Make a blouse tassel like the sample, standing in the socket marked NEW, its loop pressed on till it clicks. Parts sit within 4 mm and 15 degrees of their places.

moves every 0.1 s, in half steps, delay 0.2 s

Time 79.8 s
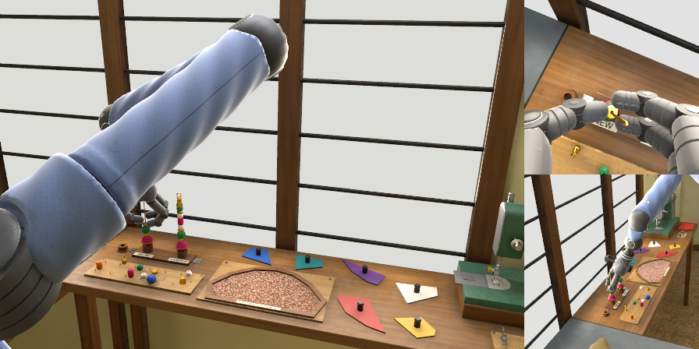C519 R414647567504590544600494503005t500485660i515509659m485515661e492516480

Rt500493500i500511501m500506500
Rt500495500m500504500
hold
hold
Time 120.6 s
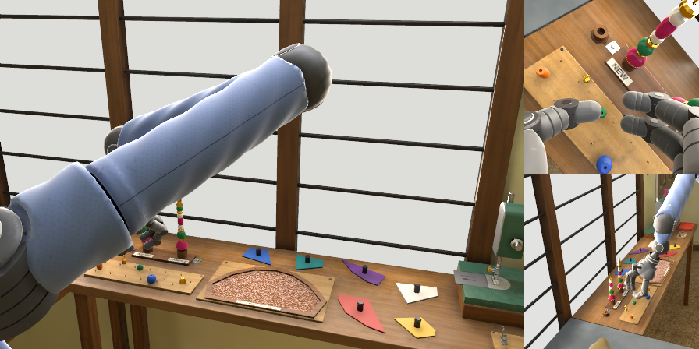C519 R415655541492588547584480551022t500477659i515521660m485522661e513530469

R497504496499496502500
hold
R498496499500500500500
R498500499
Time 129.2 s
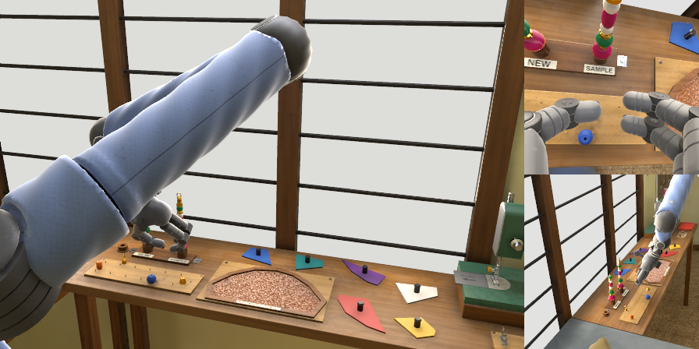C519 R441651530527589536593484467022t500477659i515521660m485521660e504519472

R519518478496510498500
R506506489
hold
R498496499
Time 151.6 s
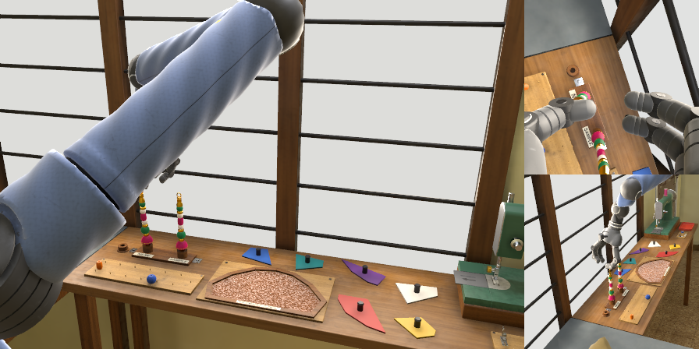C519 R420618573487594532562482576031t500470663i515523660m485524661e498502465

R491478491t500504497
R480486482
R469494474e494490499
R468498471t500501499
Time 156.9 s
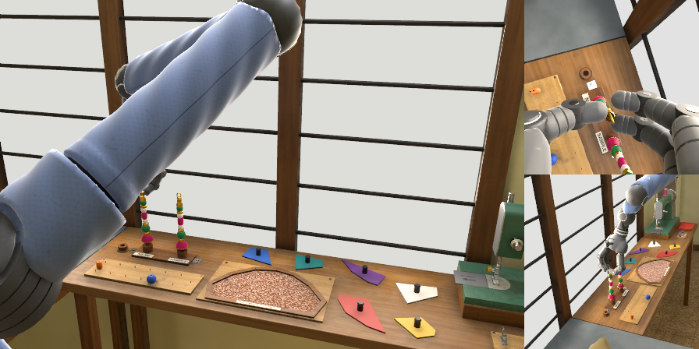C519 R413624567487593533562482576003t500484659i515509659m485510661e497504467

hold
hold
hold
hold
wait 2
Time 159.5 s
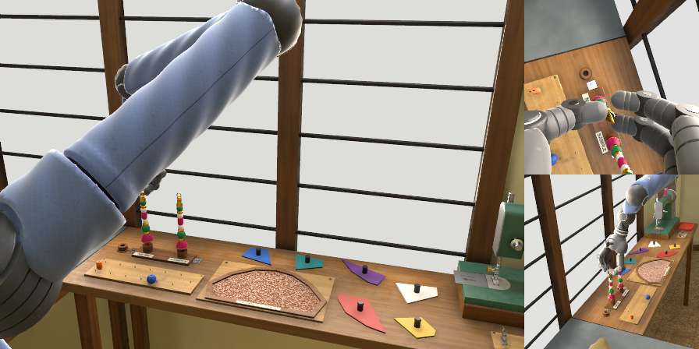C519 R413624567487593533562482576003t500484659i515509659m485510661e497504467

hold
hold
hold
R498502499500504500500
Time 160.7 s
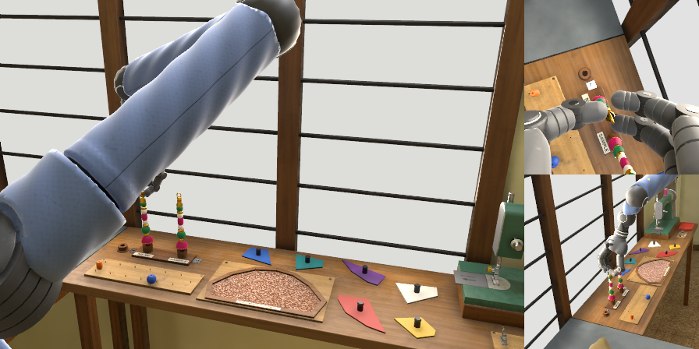C519 R413625567488593534565482574003t500484659i515509659m485510661e497504468

Rt500496500i500505500m500504500
Rt500493500i500510501m500510500
Rt500487501i500517501m500516499
Rt500491501
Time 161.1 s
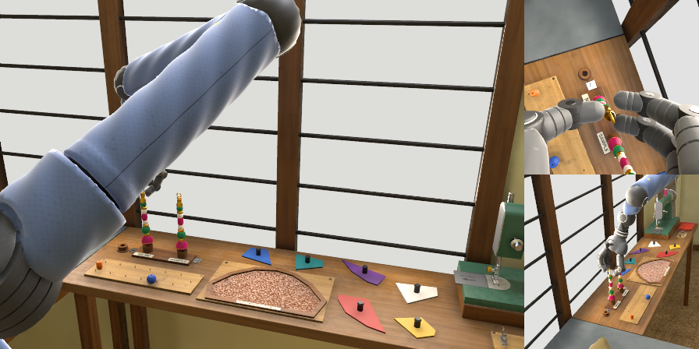C519 R413625567488593533565482574014t500478659i515514659m485516661e497504468

Rt500495500
hold
Rt500500499
hold
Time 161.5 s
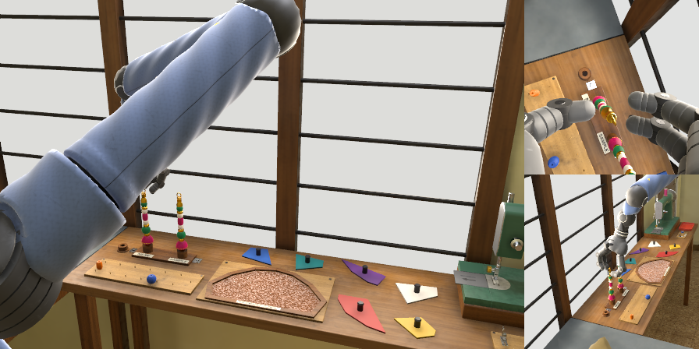C519 R413625567488593533565482574036t500470659i515528660m485529660e497504468

R496488498
R496470498
R495452493500504500500e495476484
R494440483502512501500e493468476
R489446471503520499500
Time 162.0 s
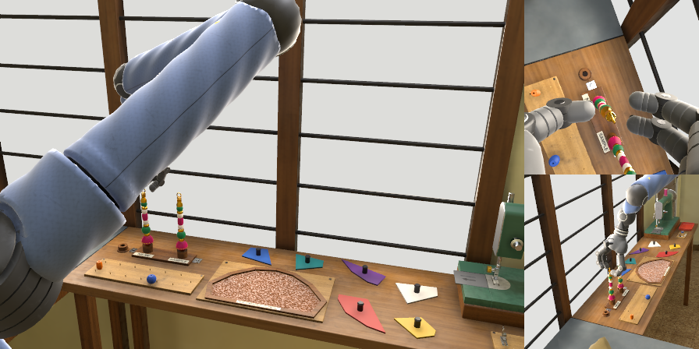C519 R413623567488593534565482574036t500470659i515528660m485529660e497503467

R486462463504526500500
R482476458505532503500
R484484455504534502500
R484488455504534502500
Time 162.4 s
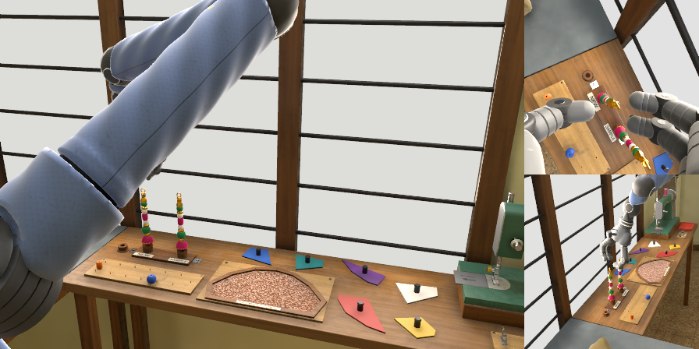C519 R411612561493592538576480562036t500470659i515528660m485529660e495495461

R481488455506534501500
R484490455504534500500
R482492454504532502500e467472502
R482492454504532502500
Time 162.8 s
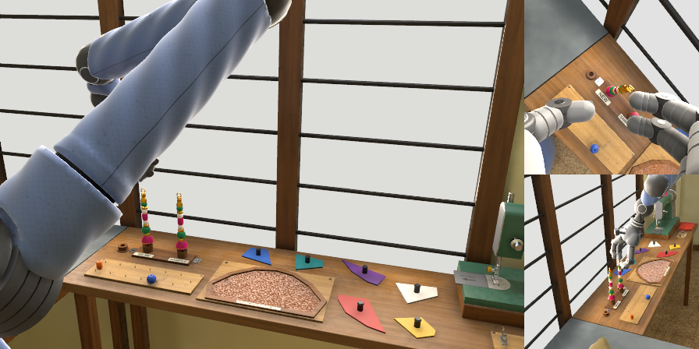C519 R408609551502590543590480539036t500470659i515528660m485529660e490490461

R484492455504534500500
R483494456504532500500
R485494462504528502500
R490494472502520501500
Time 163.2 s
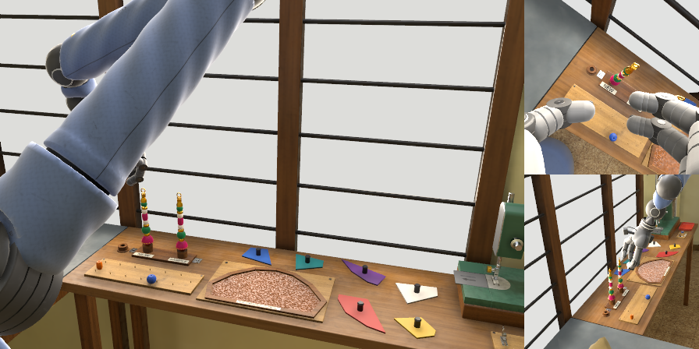C519 R405608543510589544596480518036t500470659i515528660m485529660e484484461

hold
hold
hold
R496498498
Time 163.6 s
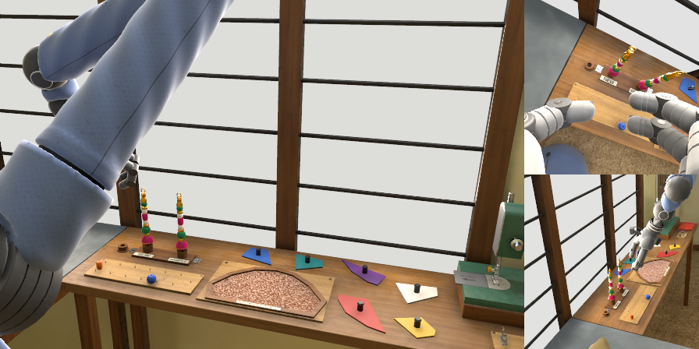C519 R404607537516588544598481503036t500470659i515528660m485529660e478481462

hold
hold
hold
hold
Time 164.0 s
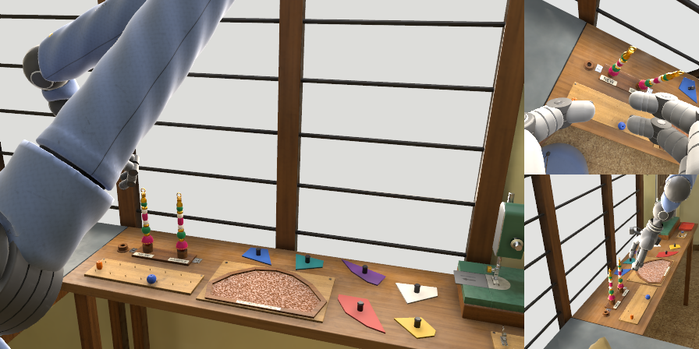C519 R404607537516588544598481503036t500470659i515528660m485529660e478481462

hold
hold
hold
hold
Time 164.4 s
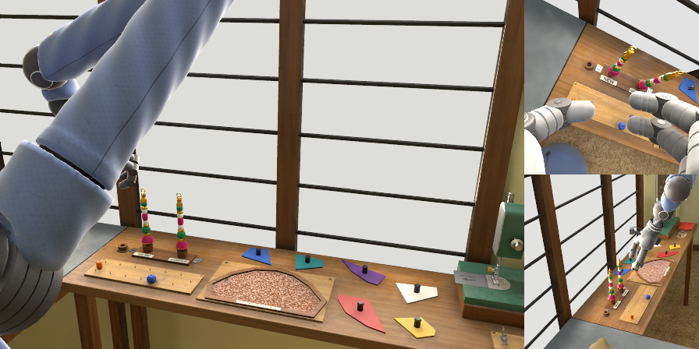C519 R404607537516588544598481503036t500470659i515528660m485529660e478481462

hold
hold
hold
hold
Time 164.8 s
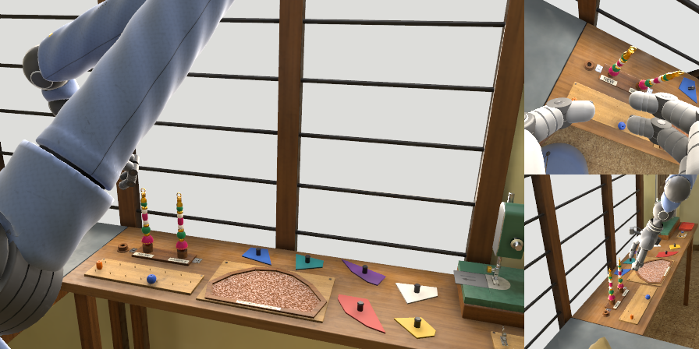C519 R404607537516588544598481503036t500470659i515528660m485529660e478481462

done
